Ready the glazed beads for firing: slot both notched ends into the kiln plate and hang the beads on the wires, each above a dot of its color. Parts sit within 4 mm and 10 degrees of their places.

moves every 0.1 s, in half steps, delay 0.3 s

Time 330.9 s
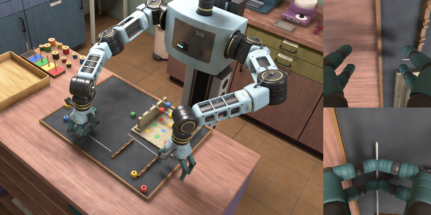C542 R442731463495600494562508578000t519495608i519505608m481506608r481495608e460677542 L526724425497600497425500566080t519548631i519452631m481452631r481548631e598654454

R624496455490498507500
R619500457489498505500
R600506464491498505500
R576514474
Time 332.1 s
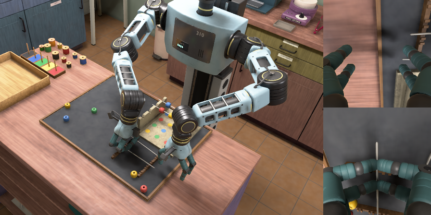C542 R479734448487598484560520578000t519495608i519505608m481506608r481495608e474679533 L526724424497600497425500566080t519548631i519452631m481452631r481548631e598654454

hold
hold
Rt500501500i500498498m500498499r500501499
R499498504500502500500t500500499i500500499m500500499r500500499
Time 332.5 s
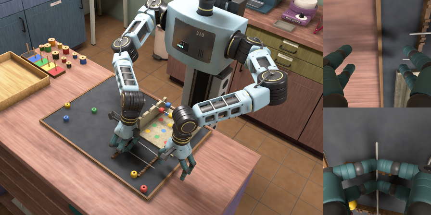C542 R479734448487598484559521578000t519495608i519505608m481506608r481495608e474680533 L526724424497600497425500566080t519548631i519452631m481452631r481548631e598654454

Rt500498500i500502500m500502500r500498500
Rt500495500i500505500m500505500r500495500
R501494504t500490501i500509501m500509501r500491501
R501488504500498500500i500508501m500508501r500491501
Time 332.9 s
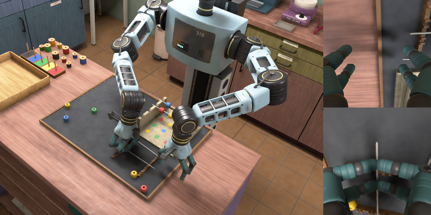C542 R479734448487598484560520577000t519494608i519506607m481506607r481494608e474680533 L526724424497600497425500566080t519548631i519452631m481452631r481548631e598654454

R501476504i500506501m500506501
R499464504e500492500
R498446507
R498434515501502498500
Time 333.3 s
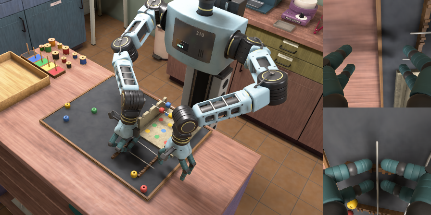C542 R479733448487598484560520578013t519485609i519514609m481514608r481485609e474679533 L526724424497600497425500566080t519548631i519452631m481452631r481548631e598654454

R494432531505502496500
R492440552508504493500
R488456579514504490500
R483474599517506487500
